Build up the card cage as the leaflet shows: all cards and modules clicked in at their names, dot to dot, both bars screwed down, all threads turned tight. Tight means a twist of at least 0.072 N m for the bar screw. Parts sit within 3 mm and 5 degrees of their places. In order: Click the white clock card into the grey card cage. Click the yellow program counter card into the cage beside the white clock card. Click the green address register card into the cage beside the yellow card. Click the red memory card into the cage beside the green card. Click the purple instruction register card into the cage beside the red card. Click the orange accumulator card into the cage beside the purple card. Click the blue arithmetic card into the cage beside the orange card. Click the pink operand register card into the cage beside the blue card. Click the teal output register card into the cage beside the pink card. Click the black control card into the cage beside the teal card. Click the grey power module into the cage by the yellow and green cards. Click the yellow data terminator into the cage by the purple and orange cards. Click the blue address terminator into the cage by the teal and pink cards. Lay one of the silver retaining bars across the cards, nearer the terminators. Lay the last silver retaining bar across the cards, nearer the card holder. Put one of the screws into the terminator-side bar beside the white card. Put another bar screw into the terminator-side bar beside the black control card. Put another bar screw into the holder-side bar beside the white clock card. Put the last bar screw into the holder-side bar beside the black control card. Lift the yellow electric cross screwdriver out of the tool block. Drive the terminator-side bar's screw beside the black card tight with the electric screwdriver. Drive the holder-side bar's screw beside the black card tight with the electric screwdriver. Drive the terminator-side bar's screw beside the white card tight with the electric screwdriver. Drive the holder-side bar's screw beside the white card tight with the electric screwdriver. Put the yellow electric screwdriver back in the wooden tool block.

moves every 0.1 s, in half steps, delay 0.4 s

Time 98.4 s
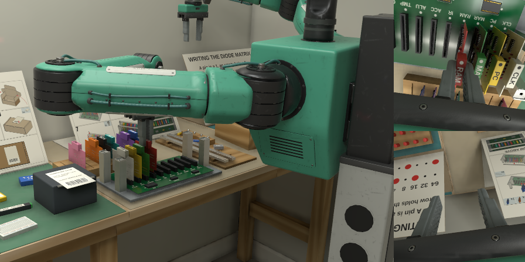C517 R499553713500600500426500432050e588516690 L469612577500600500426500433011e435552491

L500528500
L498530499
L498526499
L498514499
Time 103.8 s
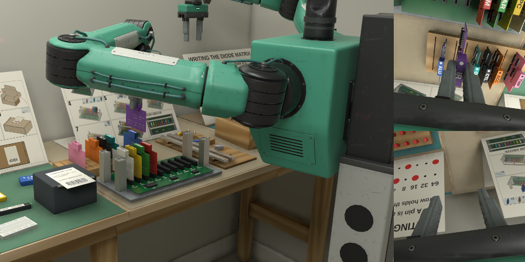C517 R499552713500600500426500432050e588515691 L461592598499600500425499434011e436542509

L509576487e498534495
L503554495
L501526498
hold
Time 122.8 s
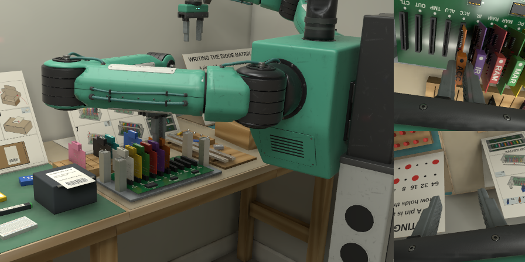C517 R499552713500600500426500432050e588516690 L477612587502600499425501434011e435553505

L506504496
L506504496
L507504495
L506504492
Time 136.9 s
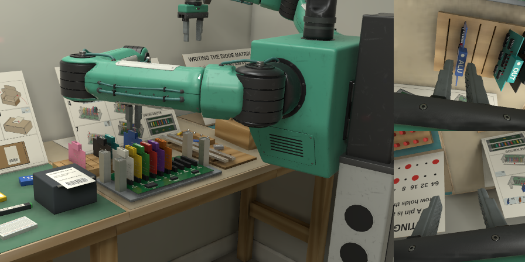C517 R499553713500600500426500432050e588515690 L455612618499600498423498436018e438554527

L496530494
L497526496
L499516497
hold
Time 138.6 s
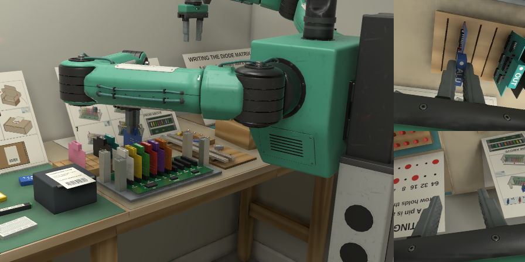C517 R499553713500600500426500432050e588515690 L455614617499600499425499434011e438555526

L567464431
L575486419
L579500417e492498458
L576518422e492506462
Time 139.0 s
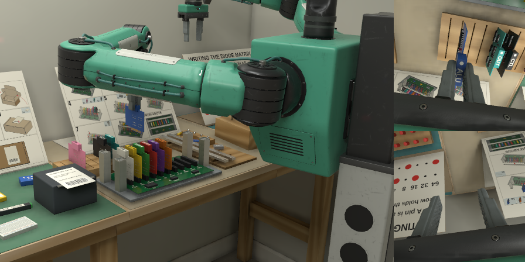C517 R499553713500600500426500432050e589515691 L457594615499600500425499434011e438545524

L567540431e493516470
L545570451499498497500
L523590473
L508582488
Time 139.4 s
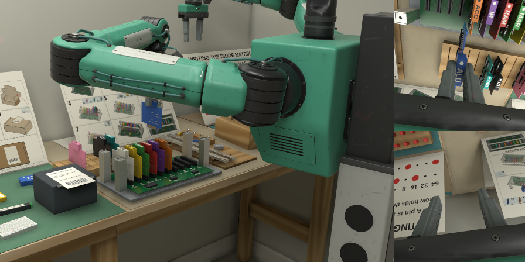C517 R499553713500600500426500432050e588515691 L473590600499600500425500434011e436542515

L502560496
L501530498
hold
hold
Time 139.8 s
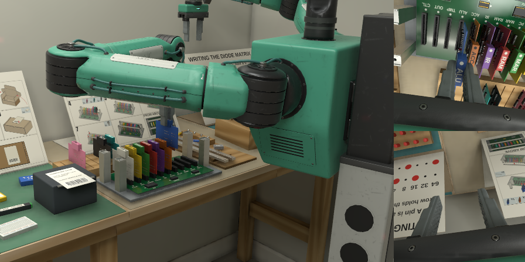C517 R499552713500600500426500432050e588515690 L483603590500600500426500433011e435549511

hold
L503496499
L504496502
L504500502
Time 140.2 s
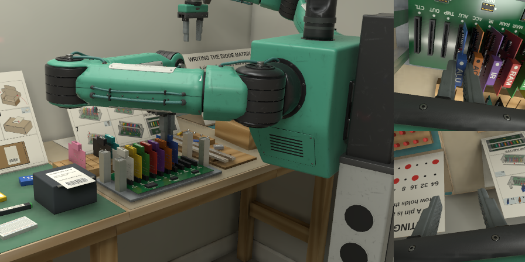C517 R499552713500600500426500432050e588515690 L483611590500600500426500433011e435553510

L503506499
L501510498
L501514498
L501518498
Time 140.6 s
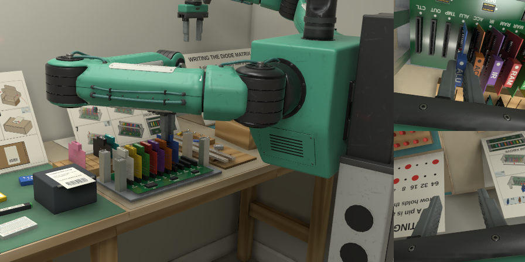C517 R499553713500600500426500432050e588515690 L483611590500600500426500433011e435553511

L502520496
L502520496
L499524497
L499526497
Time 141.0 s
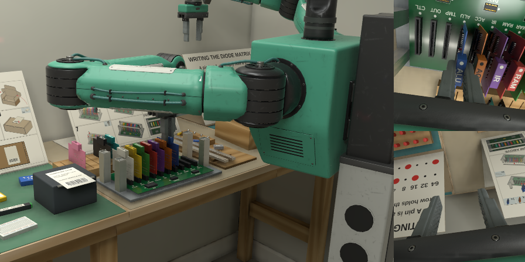C517 R499553713500600500426500432050e588515690 L483613590500600500426500433011e435555511

L499524497
L499512497
L499500497
L501496498
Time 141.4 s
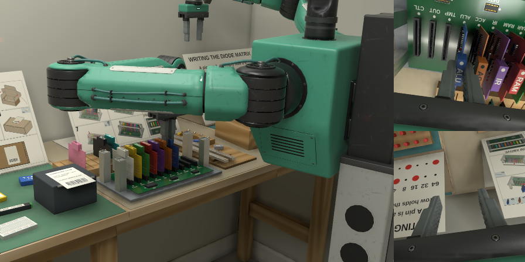C517 R500552712500600500426500432050e588515690 L483614590500600500426500433011e435556511

hold
hold
hold
L501498498498500499510
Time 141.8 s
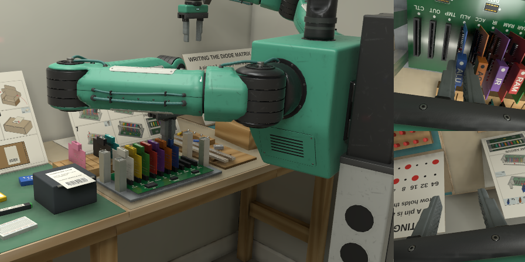C517 R499553713500600500426500432050e588515690 L483614590500600500426500433011e435556511

L501494498500500500507
L501476498
L497460496e501472498
L480460494e498474486
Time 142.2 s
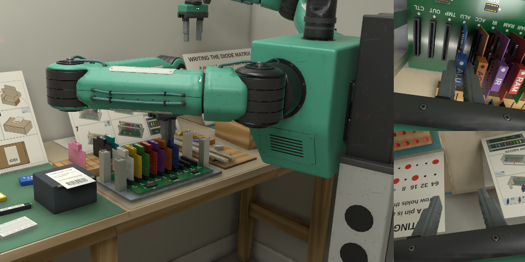C517 R499552713500600500426500432050e588515690 L483614590500600500426500433012e435556512

L460470495
L430488496
L408502495498502499500
L395506493
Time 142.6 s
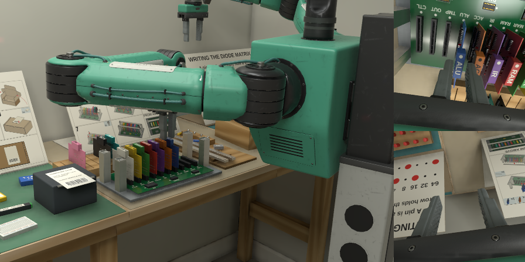C517 R499553713500600500426500432050e588515690 L483609590500600500426500433018e435553511

L396508492499502502500
L396508492501502503500
L397506494
L397506494501502503500
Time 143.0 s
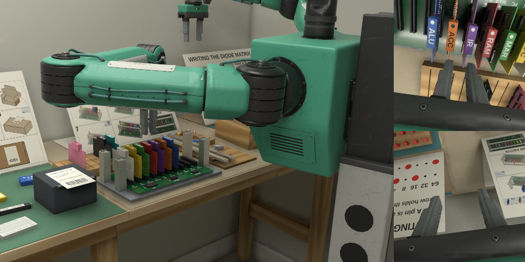C517 R499553713500600500426500432050e588515691 L467607589501600499425500434018e435551504

L397506494
L395506493
L403506495
L424506495499502502500
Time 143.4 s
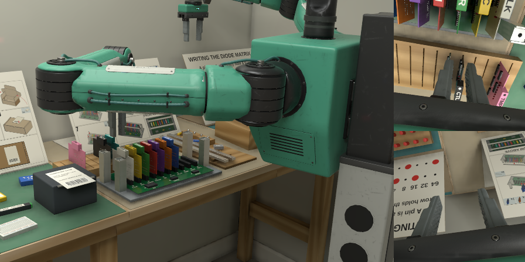C517 R499552713500600500426500432050e589515691 L445609588500600499424500435018e434553496

L448504496
Re492502498 L476500499e501494507
L494498499
hold
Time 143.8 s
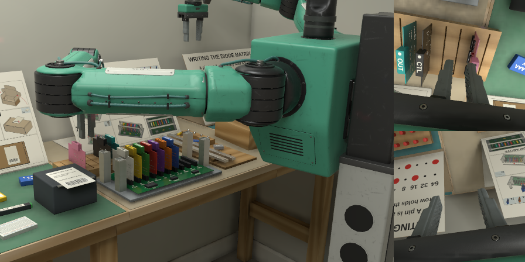C517 R499552713500600500426500432050e589515691 L423611587500600499424499435018e434554494

hold
hold
hold
hold
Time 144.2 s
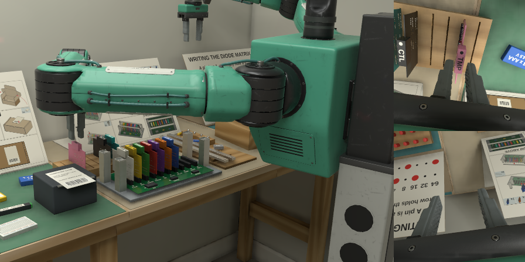C517 R499552713500600500426500432050e589515690 L418612586499600499423499436018e434553495

L503498499
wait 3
L502512496500498500500
L501524494502496501500
L501534494
L500532496
L501520498
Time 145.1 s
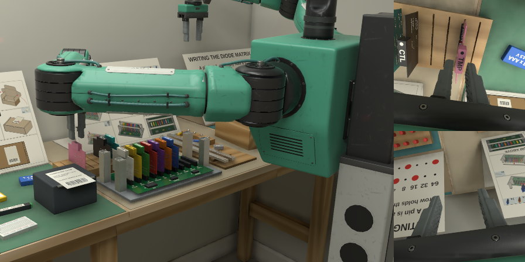C517 R499552713500600500426500432050e588515690 L418612586499600499423498436018e434553495

hold
hold
L503498499500500500482
hold
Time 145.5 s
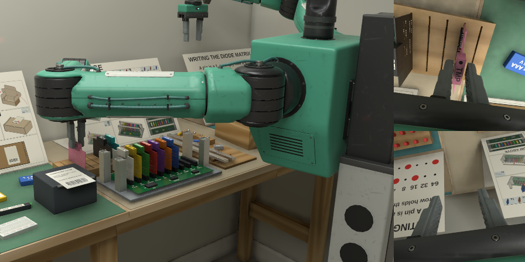C517 R499552713500600500426500432050e589515690 L418618585499600499425499434018e434556494

hold
hold
L501494498
L501476498
L501452498
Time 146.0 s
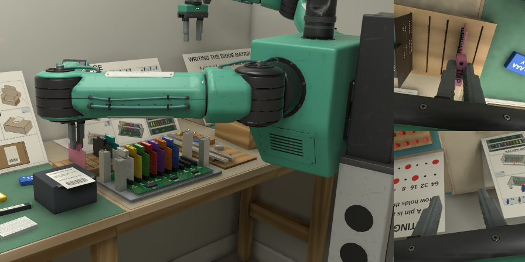C517 R499552713500600500426500432050e589515690 L418619586499600499425499434011e434557494

L503426499
L505408498
L515400501
L530404502
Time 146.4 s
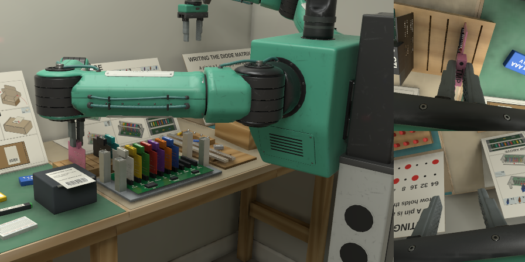C517 R499553713500600500426500432050e589515690 L418616586499600499425499434011e434556494

L561428504499500497500
L588456505e503474508
L605482507
L610494509
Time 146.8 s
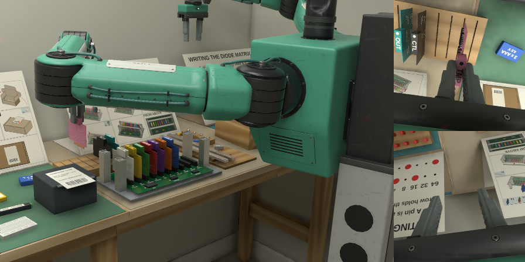C517 R499552713500600500426500432050e589515690 L420597586499600500425499434011e435549494

L610500509501498498500
L610502509
L611502508
L611500508
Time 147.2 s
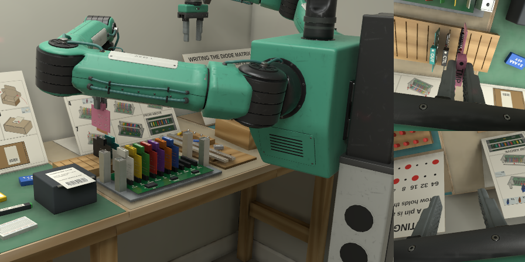C517 R499553713500600500426500432050e588515690 L439589588499600499425499434011e435543496

L609500507
L606504507e507490553
L600522507e507498556
L587544506501498498500e506512550
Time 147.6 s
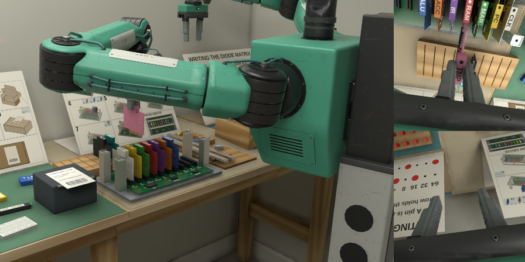C517 R499552713500600500426500432050e588515690 L465589591500600500425499434011e435542504

L555572503
L531604500
L507584499
L502556496
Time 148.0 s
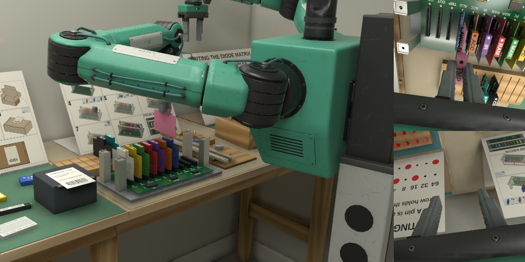C517 R499552713500600500426500432050e588515690 L484592593499600499426499433011e437541515

L500528496
hold
hold
hold
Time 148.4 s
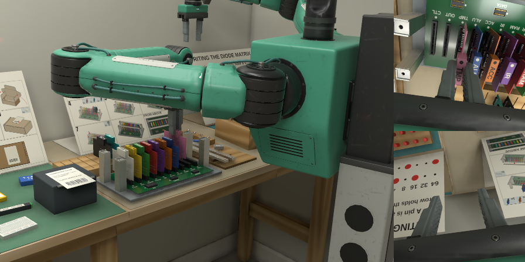C517 R499553713500600500426500432050e588515690 L489609594501600500426500433011e436549517

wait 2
L501488503504500502500
L501482507504500505500
L500490504
L500504500
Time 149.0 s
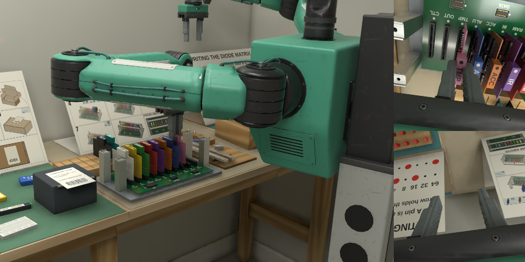C517 R499553713500600500426500432050e588515690 L489612593501600500426500433011e436552517

L499512497
L499514497
L501516498
L502520496
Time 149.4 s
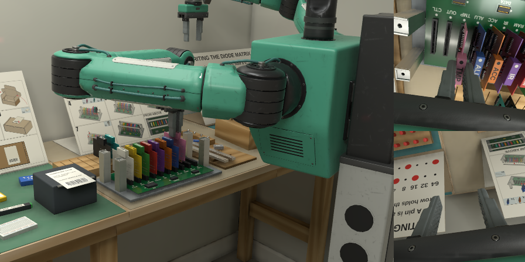C517 R499553713500600500426500432050e588515690 L488610595498600502426500433011e436550518

L499526497
L499522497
L499524497
L499520497
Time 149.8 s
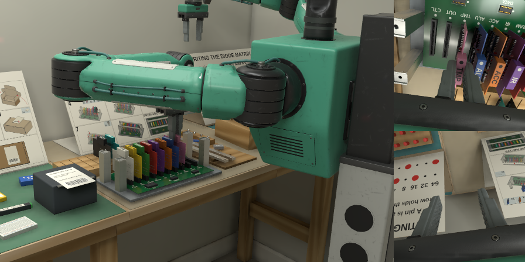C517 R499552713500600500426500432050e588515690 L488612595499600501426500433011e436552518

L499508497
L501496498
L501494498
hold
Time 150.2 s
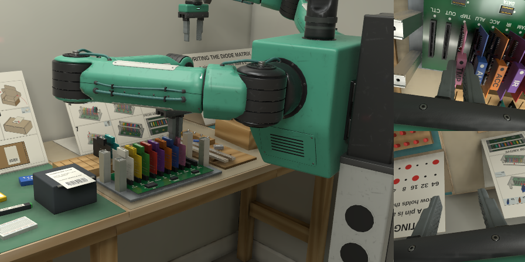C517 R499552712500600500426500432050e588515690 L488614595499600501426500433011e436553518

hold
hold
L501494498500500500510
L501492498502500501507
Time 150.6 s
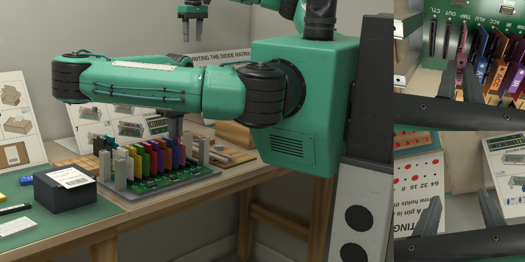C517 R499553713500600500426500432050e588515690 L488614595499600501426500433011e436553518

L501476498
L497462496
L485462499
L466472505498500499500
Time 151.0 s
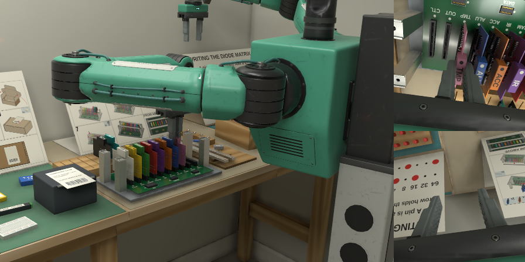C517 R499552713500600500426500432050e588515690 L488614595499600501426500433017e436553518

L440488512498502499500e497492480
L419504517
L408512518499502502500
L406514517497502501500
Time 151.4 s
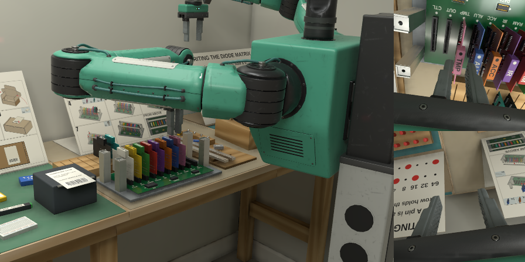C517 R499552713500600500426500432050e588515690 L487607595499600502426500433018e436550517

L403512518
L402512519499502502500
L405512519499502502500
L412512518
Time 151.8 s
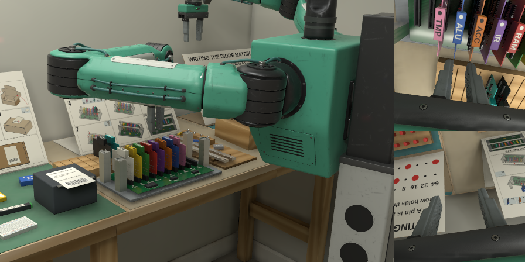C517 R499553713500600500426500432050e588515690 L471607598499600501425500434018e435549512

L430508514500502500500
L452506509
L478502504
hold
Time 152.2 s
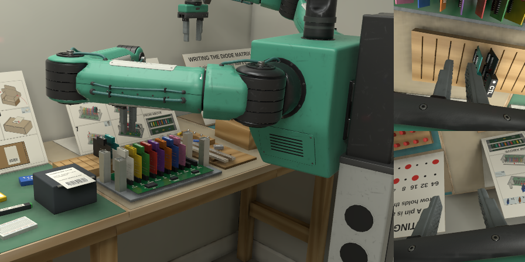C517 R499553713500600500426500432050e588515690 L451610602499600499424499435018e435552511

hold
hold
L500510496500498500500
L498524495500496500500
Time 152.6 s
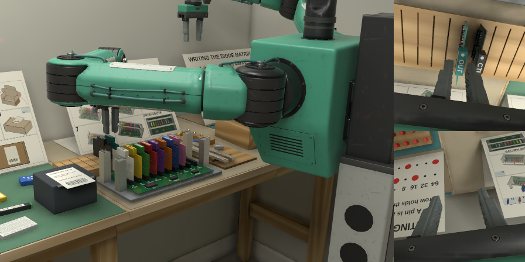C517 R499553713500600500426500432050e589515690 L439612604500600499423499436018e435553512

L498530495
L500528496
L501518498
L501506498
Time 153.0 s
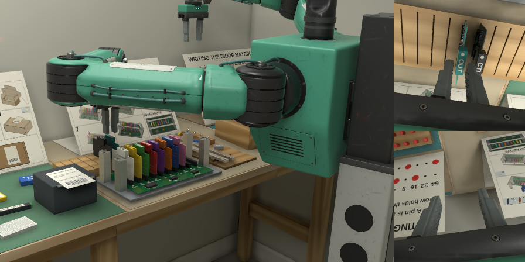C517 R499552713500600500426500432050e589515690 L440614604499600499424499435018e435554512

hold
L502498496500500500482
L501498498
hold
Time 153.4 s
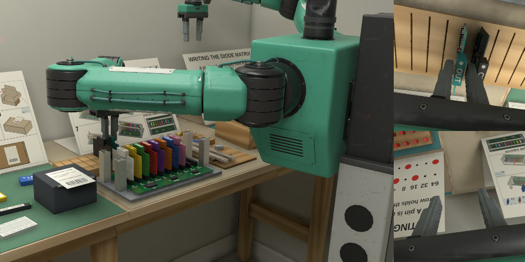C517 R499553713500600500426500432050e588515690 L439619604499600499425499434018e435556512

hold
L501494498
Re489502499 L501478498e501484503
L501456498
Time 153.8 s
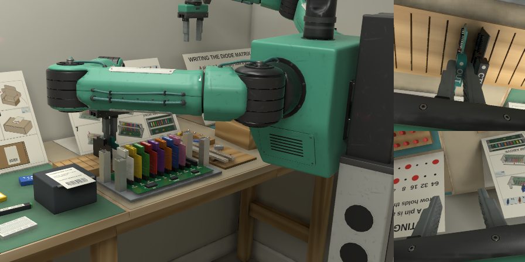C517 R499553713500600500426500432050e588515690 L439619604499600499425499434011e435556512

L504430497
L505414498
L511404497
L523406494
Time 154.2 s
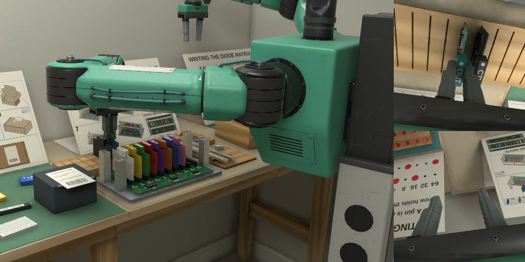C517 R499553713500600500426500432050e588515690 L439615604499600499425499434011e435553512

L551426493
L578450488500498500500
L595478486
L601492487e503490515
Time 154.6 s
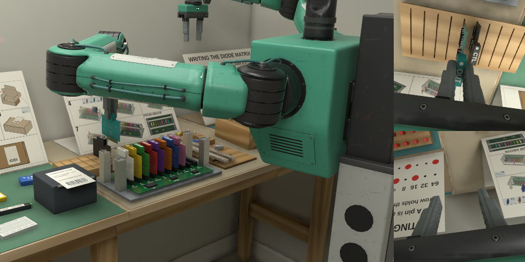C517 R499552713500600500426500432050e588515690 L441598604499600499425499434011e435547511

L604500486e504488518
L605502484
L605502484
L601504487501498498500
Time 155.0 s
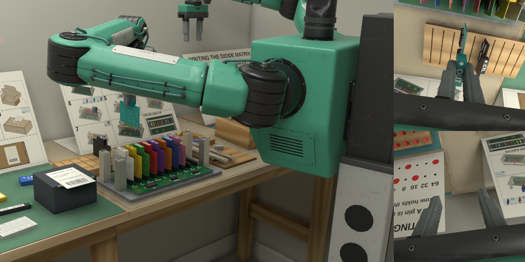C517 R499552713500600500426500432050e588515690 L460589602499600499425499434011e436541513

L591524486
L578548488
L549572492
L522584493
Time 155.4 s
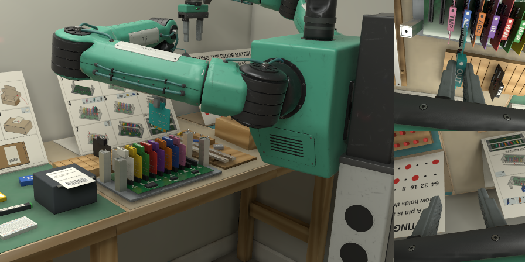C517 R499553713500600500426500432050e588515690 L479590600499600499425499434011e437539517

L505574496e496540503
L502552496e497528501
L502524496e498512499
L501506498
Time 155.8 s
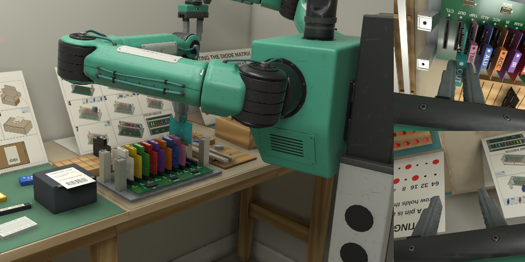C517 R499553713500600500426500432050e588515690 L493602598499600499426499433011e438543524

hold
hold
hold
hold
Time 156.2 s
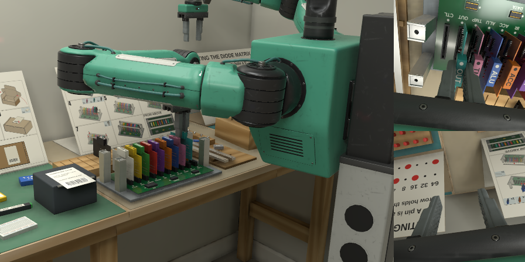C517 R499553713500600500426500432050e588515690 L493611598500600499426499433011e438549525

L500498496
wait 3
L502498501501500498500
L503496504
L503500504
L500506500
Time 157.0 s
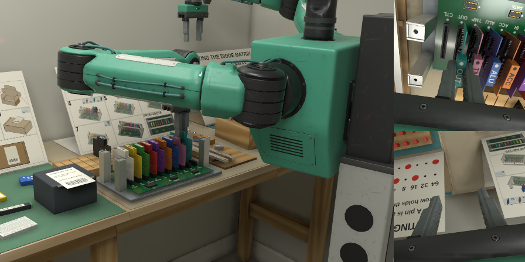C517 R499553713500600500426500432050e588515690 L493611598500600499426499433011e438549524

L501512498
L500514496
L501516498
L499518497
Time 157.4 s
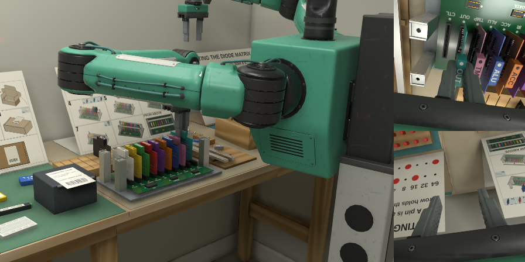C517 R499553713500600500426500432050e588515690 L493612599500600500426500433011e438550525

L499520497
L499524497
L499526497
L499524497
